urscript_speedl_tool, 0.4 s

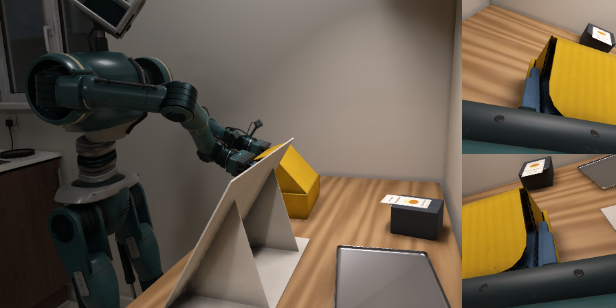R 105 300 1182, 88 31 -35, -38 5 -92, 2. L 180 297 1387, 91 30 -29, -29 -5 -96, 2. Base. Camera 431, -1 20 98, 100 4 0

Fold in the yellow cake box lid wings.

speedl(in_tool([-0.066, 0.005, 0.000, 0.03, 0.54, 0.01]), a=5) # right
rq_move(254) # right
speedl(in_tool([-0.068, -0.005, -0.002, -0.03, 0.52, -0.02]), a=5) # left
rq_move(255) # left
set_base([0.000, 0.000, 0.000])
